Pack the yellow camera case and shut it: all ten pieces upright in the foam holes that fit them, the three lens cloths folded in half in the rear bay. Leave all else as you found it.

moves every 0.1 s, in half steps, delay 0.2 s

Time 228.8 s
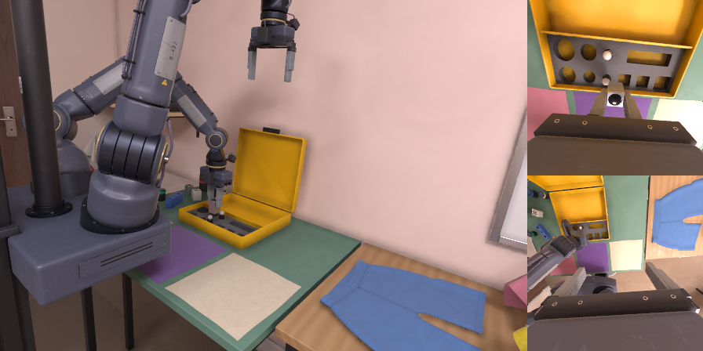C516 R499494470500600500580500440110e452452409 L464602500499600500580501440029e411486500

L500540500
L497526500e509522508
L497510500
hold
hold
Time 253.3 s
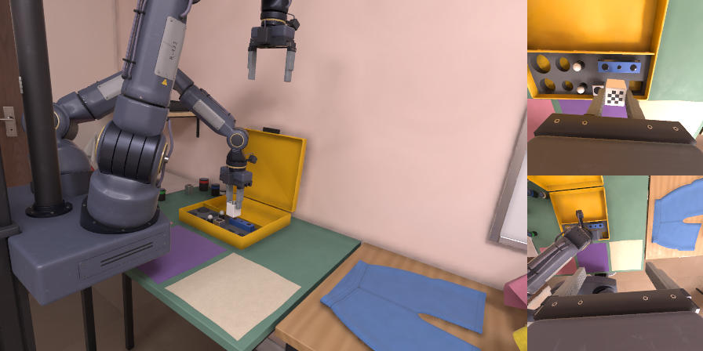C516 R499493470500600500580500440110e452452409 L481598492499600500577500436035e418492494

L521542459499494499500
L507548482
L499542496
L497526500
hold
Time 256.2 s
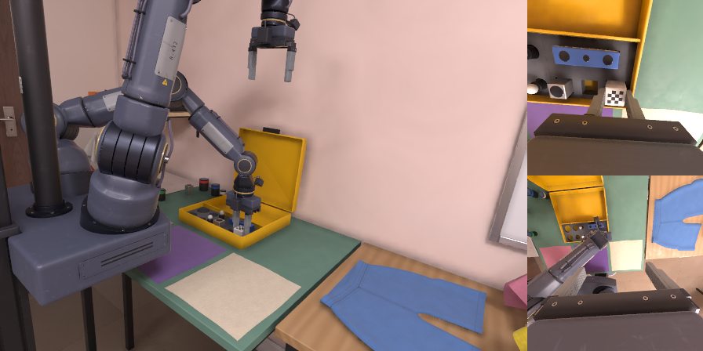C516 R499494470500600500580500440110e452452409 L486614484499600500580501439039e427504488

hold
L499490499
L497480500
L496462504
L489454511
L475460537
L458478563
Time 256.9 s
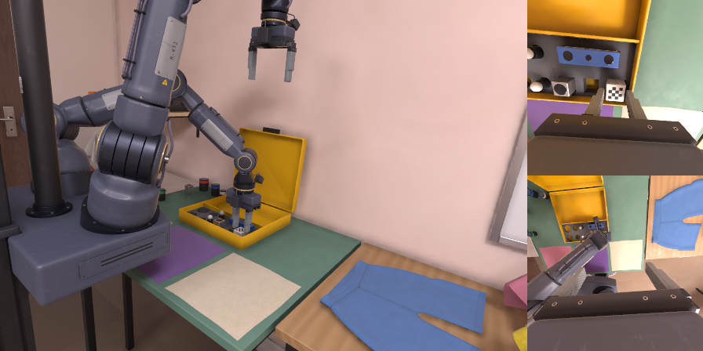C516 R499494470500600500580500440110e452452409 L486609484499600500580501439039e425500489

L450490583e462480558
L447496585
L446500587
L446498584501502499500
L444498585
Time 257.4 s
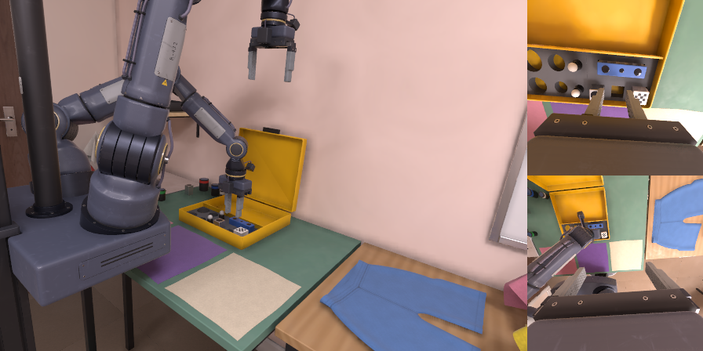C516 R499494470500600500580500440110e452452409 L475605501499600499580500439039e416494501

L444498585
L446500584
L449498584
L449498584
L447498585
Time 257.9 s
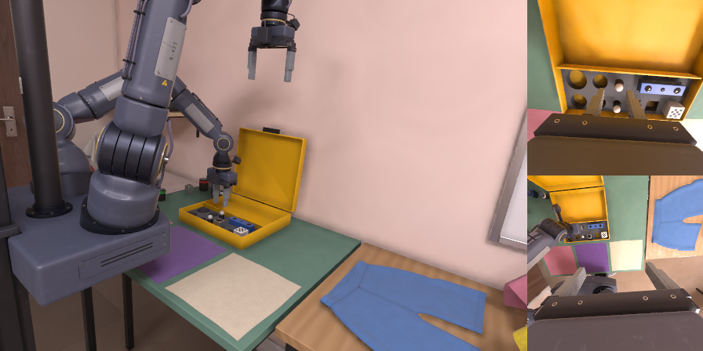C516 R499493470500600500580500440110e452452409 L461605523500600500579500439039e405492513

L446500584
L447500583
L447498585
L447498585500502500500e452516543
L446498584
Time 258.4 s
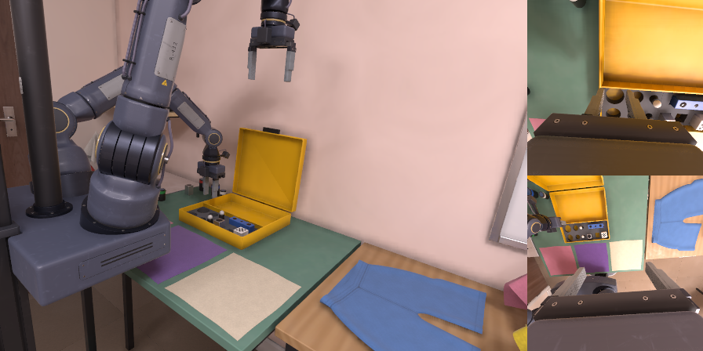C516 R499493470500600500580500440110e452452409 L448605544500600500579500439039e394493523

L446498584
L446498584501500499500
L449498584
L447498585
L450500580
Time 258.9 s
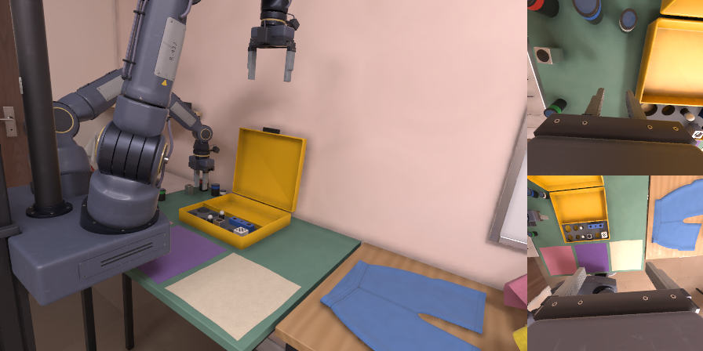C516 R499493470500600500580500440110e452452409 L434605566500600500578500438039e383497532

L447500583500500500500
L449502584
L453520574
L464540557
L478554531
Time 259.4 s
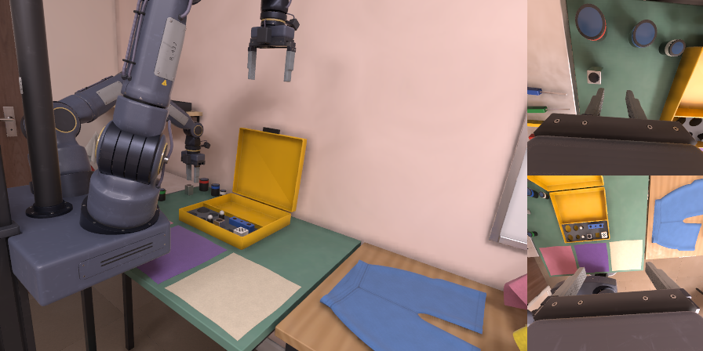C516 R499493470500600500580500440110e452452409 L421606588501600500578499438039e376506539

L493552513
L499540501
L500526497
L500510497
hold
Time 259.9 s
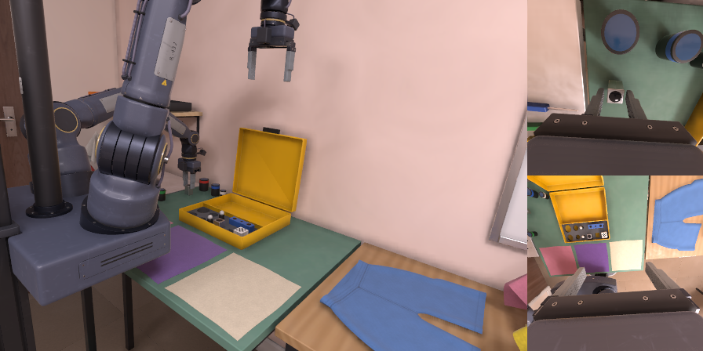C516 R499493470500600500580500440110e452452409 L417618594501600500578499438039e376517542

hold
L499498499500500500496
hold
hold
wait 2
L500498497500500500496
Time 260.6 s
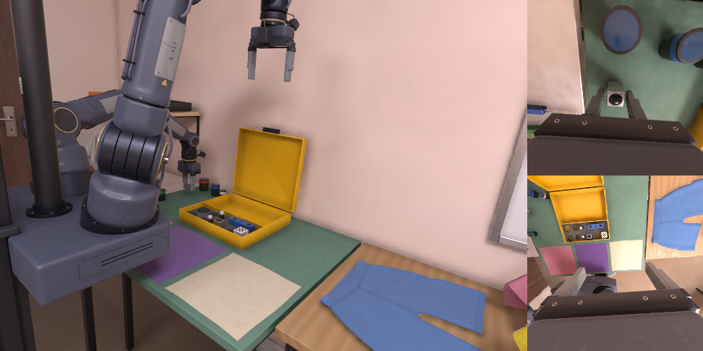C516 R499493470500600500580500440110e452452409 L417619594500600500578499438035e376517542

hold
L500498497500500500496
L499498499
L499498499501500499496
hold
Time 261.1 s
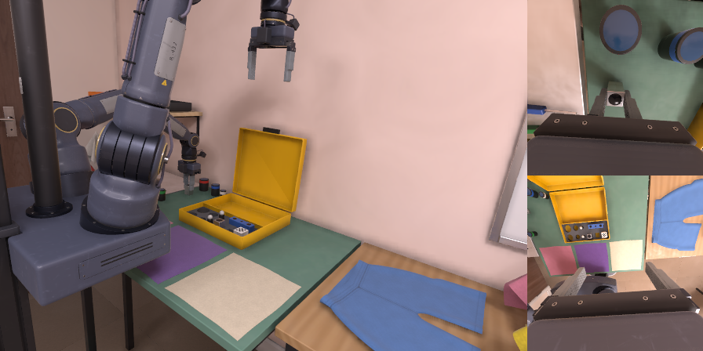C516 R499493470500600500580500440110e452452409 L417619594500600500578499438029e377517542

hold
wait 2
L499490499
L499480499
L501464499
L501448496
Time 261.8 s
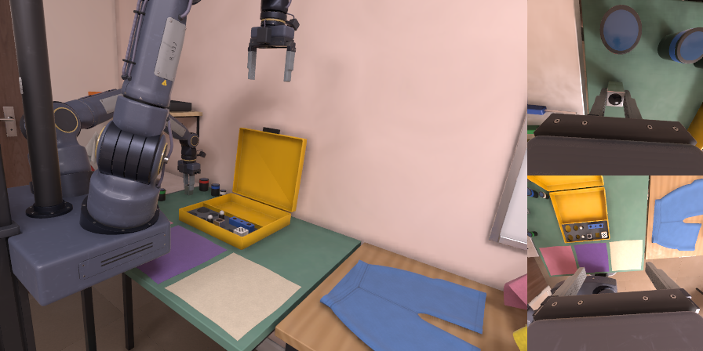C516 R499493470500600500580500440110e452452409 L417618594501600500578499438029e376515542

L503428491
L508422480
L522438457
L536462432
L543484419499500501500e517462477
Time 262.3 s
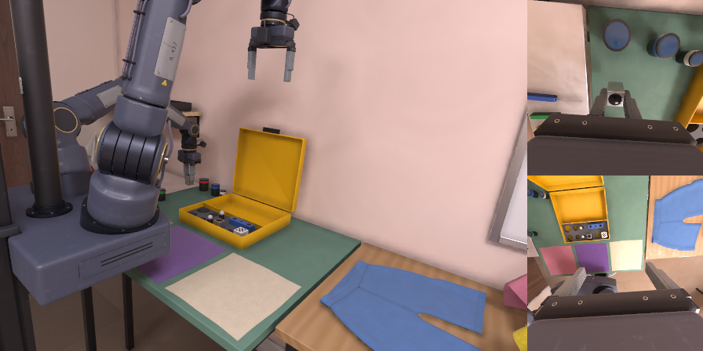C516 R499493470500600500580500440110e452452409 L419603591501600500578499438029e375503538

L544492415e521470479
L544498415e525474477
L546498413e529474473
L546498413e532478473
L546498416e532482473
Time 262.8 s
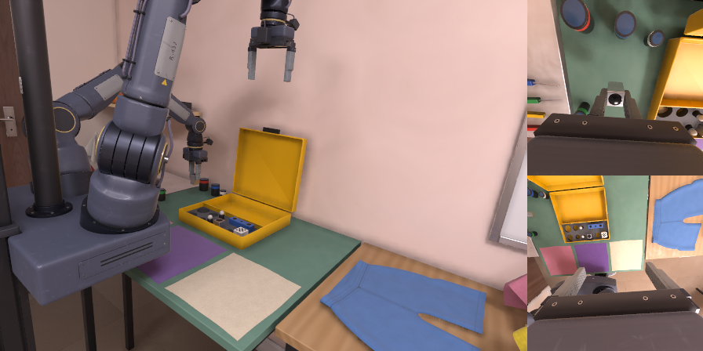C516 R499493470500600500580500440110e452452409 L430600571501600500578500438029e381494531

L546498413
L544498417
L546498413
L544498415500498500500
L546498413
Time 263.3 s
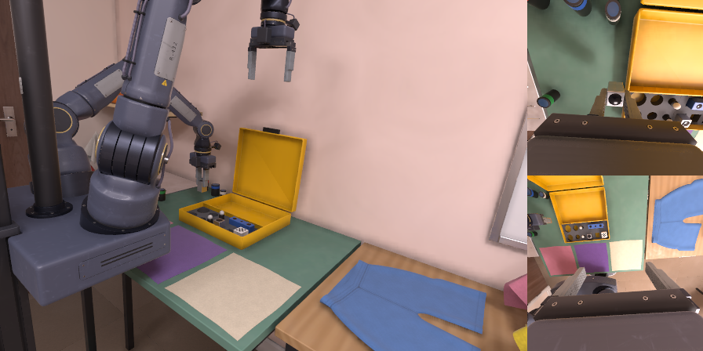C516 R499493470500600500580500440110e452452409 L442600550501600500578500438029e389489524

L546498416
L544498415
L543498416
L544498415
L544498417
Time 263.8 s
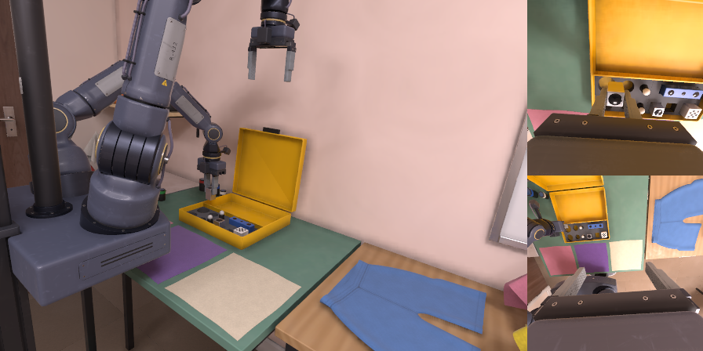C516 R499493470500600500580500440110e452452409 L455600528500600500579500439029e400487513

L544498415
L544498417
L544498415499500501500e539512460
L543500416e538516461
L540512422
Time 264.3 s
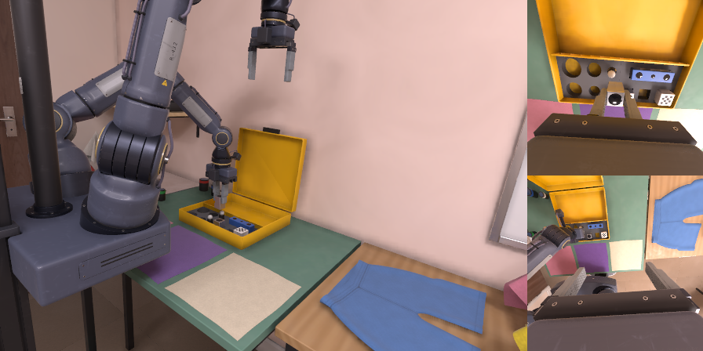C516 R499493470500600500580500440110e452452409 L467600507500600500579500439029e411488502

L536526429
L522540455
L510546482
L500538500500498497500
L496526501
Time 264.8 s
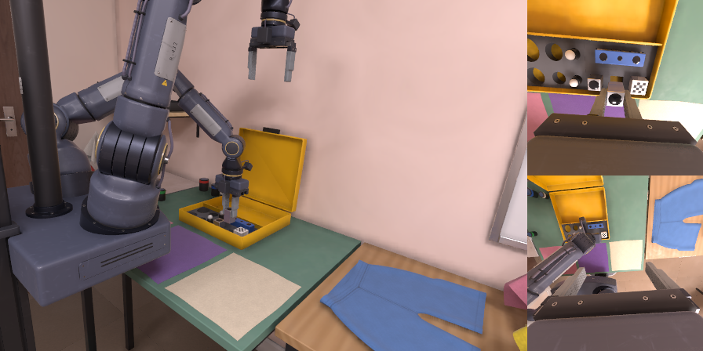C516 R499494469500600500580500440110e452452409 L476606491499600500579501439029e420494495

hold
L497502500
hold
hold
hold
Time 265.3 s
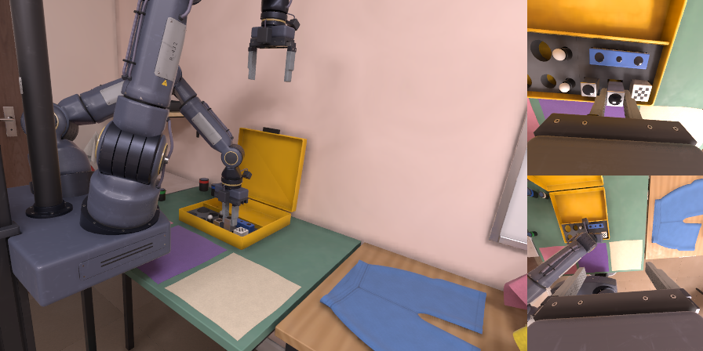C516 R499494470500600500580500440110e452452409 L476611491500600500580500439029e421496495

hold
L497500500
L497502500
L497506500
L497508500
L497510500
L497512500
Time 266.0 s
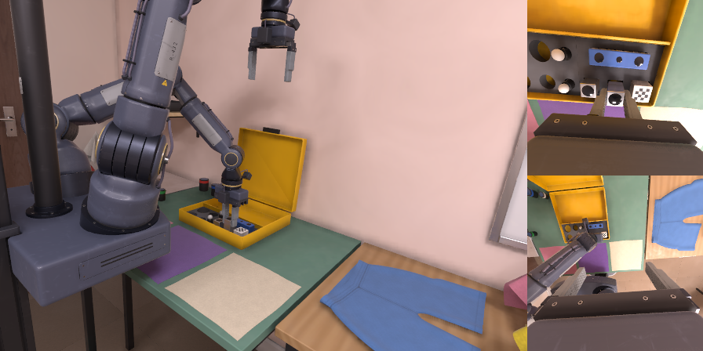C516 R499494470500600500580500440110e452452409 L476612491500600500579500439029e421497495

L497512500
L497512500
L497512500
L497512500
L497508500
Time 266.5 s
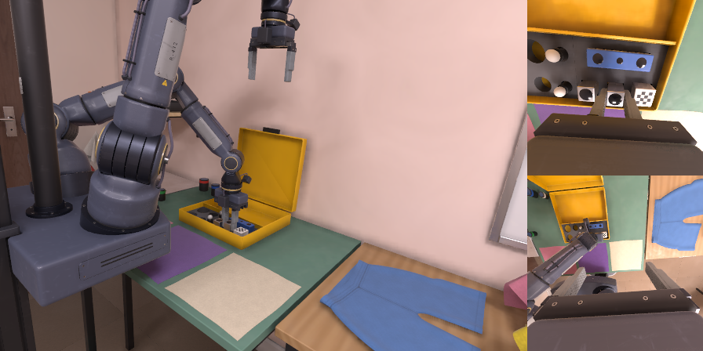C516 R499494470500600500580500440110e452452409 L476616491500600500580500439029e422499495

L497504500
hold
hold
L499498499
hold
L499498499500500500512
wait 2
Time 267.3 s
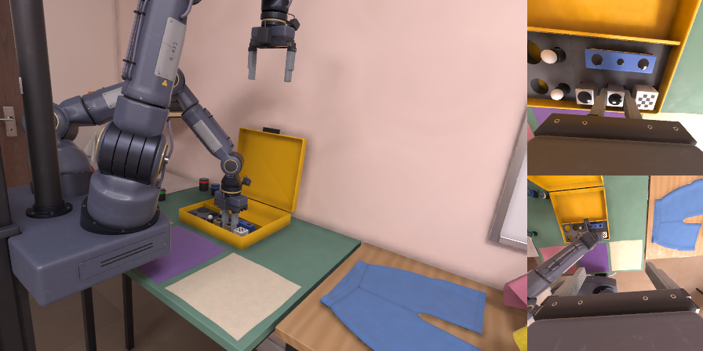C516 R499494470500600500580500440110e452452409 L476617491500600500580500439029e423500495

hold
hold
hold
hold
L497500500
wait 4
L497490500
L497480500
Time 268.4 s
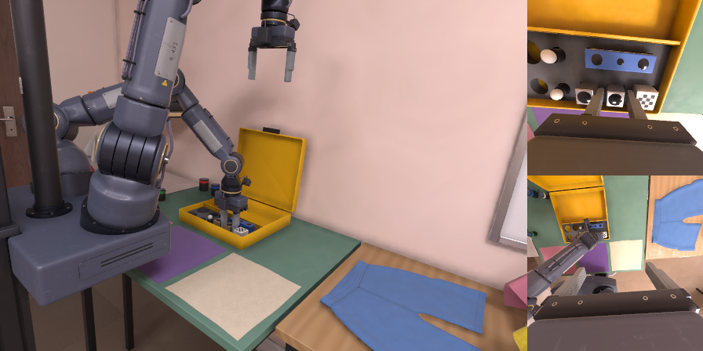C516 R499494470500600500580500440110e452452409 L476617491500600500580500439041e423501495

L499462499
L497450503
L493444524501504499500
L486450548503506497500
L480472572504508496500
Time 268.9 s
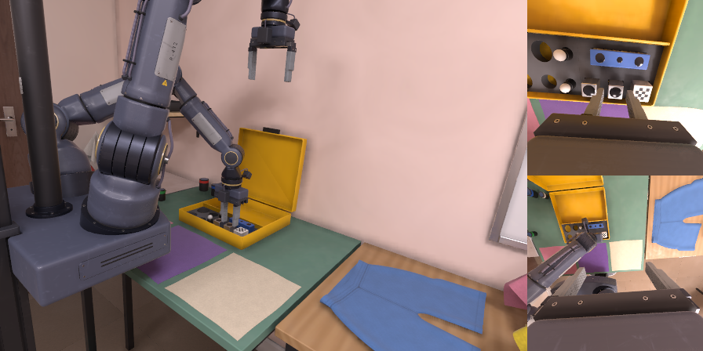C516 R499494469500600500580500440110e452452409 L475608493501600500579500439041e419494495

L476488588504508496500
L474498595504510496500
L474500595506510494500
L474500595506510494500
L476500594506510494500
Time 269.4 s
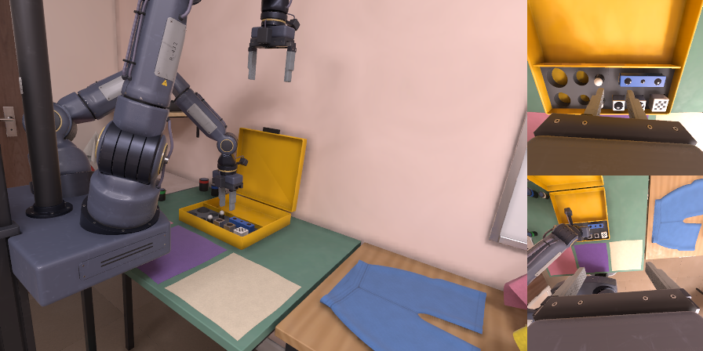C516 R499494470500600500580500440110e452452409 L470605515505600504574499432041e411491506

L477498595506510494500e464512551
L477500595506510494500e464514551
L476500594506510494500e464516548
L476500594507510493500
L476498594507510493500
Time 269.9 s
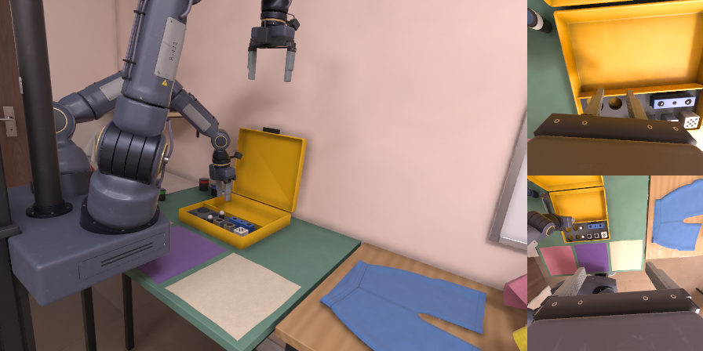C516 R499493470500600500580500440110e452452409 L464605539510599507567499426041e401494519

L476498594506510494500
L476498596506510494500
L477500592506510494500
L477500595506510494500
L478506591506510494500
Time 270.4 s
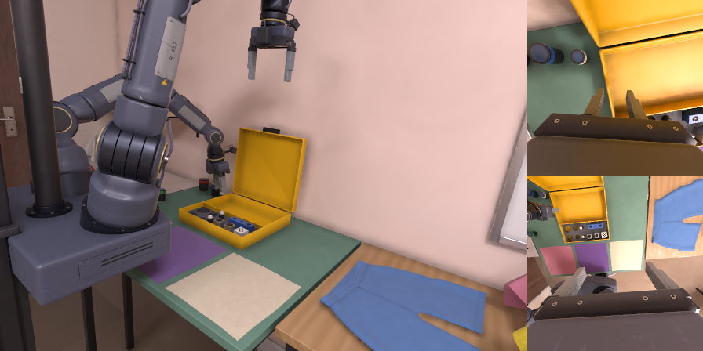C516 R499493470500600500580500440110e452452409 L457605563516598511560499420041e392500529

L491524581506510494500
L502542566
L515552542
L519550524501500499500
L517538508
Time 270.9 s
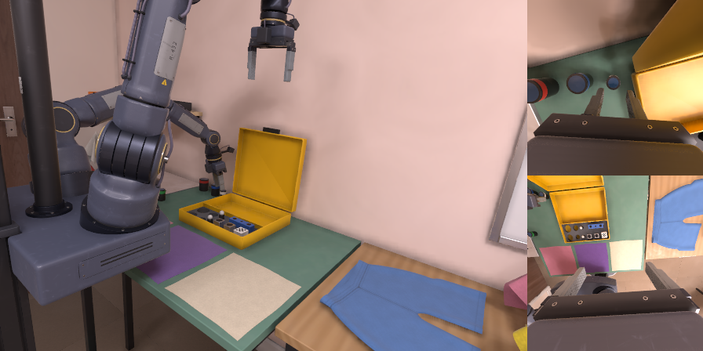C516 R499493470500600500580500440110e452452409 L456612582520597513555500416041e390514536

L510522504
hold
hold
L499498499
hold
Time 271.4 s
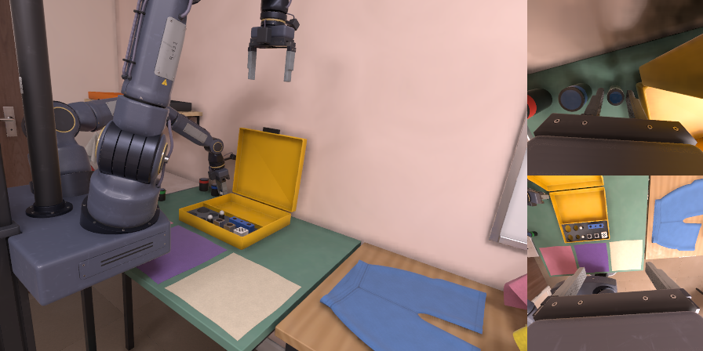C516 R499493470500600500580500440110e452452409 L459618584520597513555500416041e392521536

L499500499500500500496
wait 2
L499496499500500500496
hold
L499498499500500500496
hold
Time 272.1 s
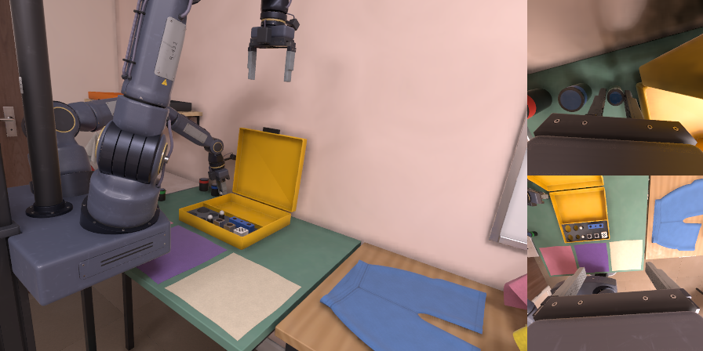C516 R499493470500600500580500440110e452452409 L459618584520597513555500416033e392521536

L499498499501500499496
hold
L499498499500500500496
hold
L500498497500500500505
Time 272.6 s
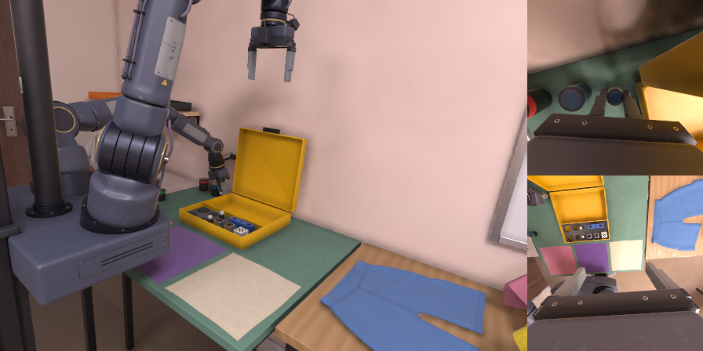C516 R499493470500600500580500440110e452452409 L459618584521597513555500416028e392521536

hold
hold
hold
L496492499
L493482496
L489464492
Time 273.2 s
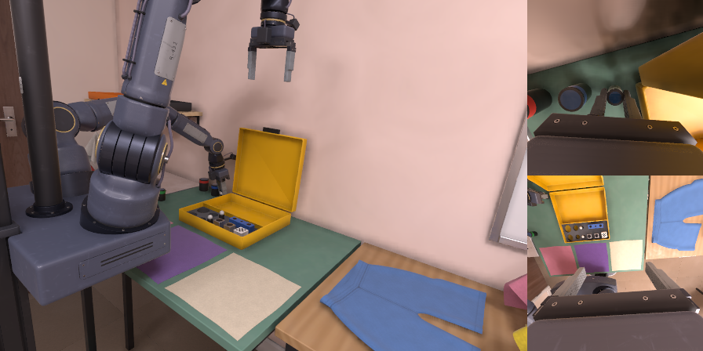C516 R499493470500600500580500440110e452452409 L459618584520597513555500416028e392520536

L486446489
L480428483
L477422475
L477432452500496500500
L481456428499490501500e484428473
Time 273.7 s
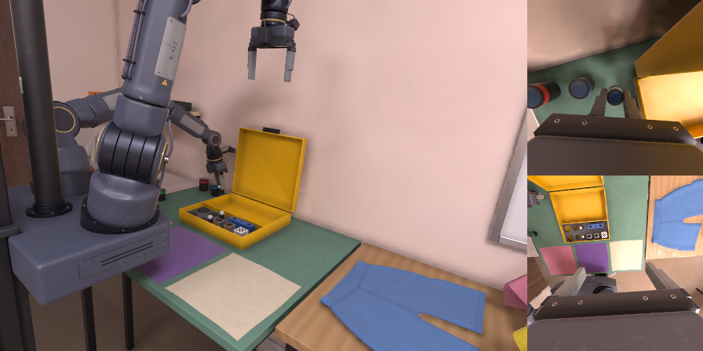C516 R499493470500600500580500440110e452452409 L455606581521597514555500416028e387506535

L485478410499486501500e498434465
L490490401500486500500e511442460
L490498401500486500500
L490498401500486500500
L489500400500486500500
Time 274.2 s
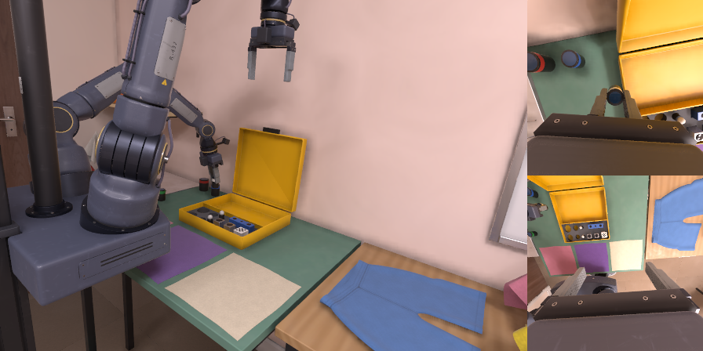C516 R499493470500600500580500440110e452452409 L452598561519597516563500422028e387489525

L489498400499486501500
L489498400499486501500
L490498401500486500500
L490498401500486500500
L489502403500486500500
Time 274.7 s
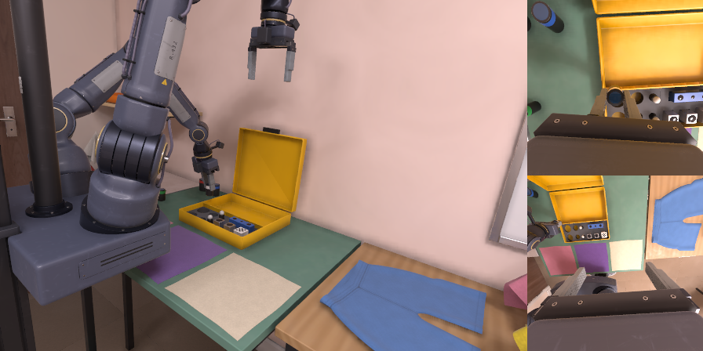C516 R499493470500600500580500440110e452452409 L450598536517597517572500431028e396478509

L491514410500486500500
L491530421499488501500
L494544452
L496552479
L497542497
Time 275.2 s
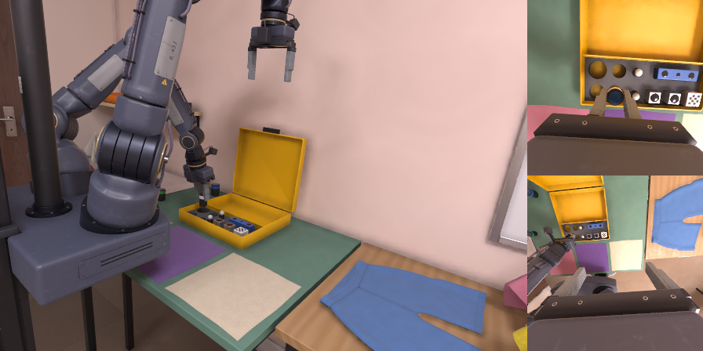C516 R499493470500600500580500440110e452452409 L448602514514597519580500439028e407476491

L499526499501500499500
L499510499
hold
hold
hold
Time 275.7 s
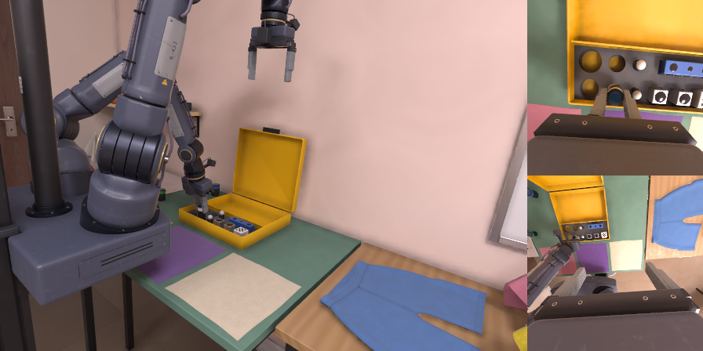C516 R499493470500600500580500440110e452452409 L448610513514597520580500440028e412481489

hold
L499500501
L499502501
L497508500
L497510500
L497512500
L497512500
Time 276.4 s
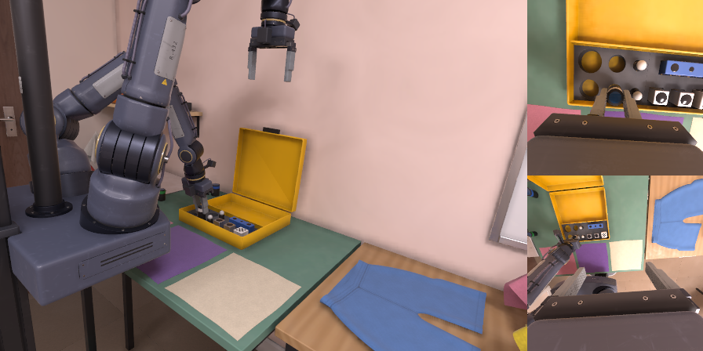C516 R499493470500600500580500440110e452452409 L448612513514597520580500440028e413482489

L497512500
L499512499
L499512499
L499512499
L499508499
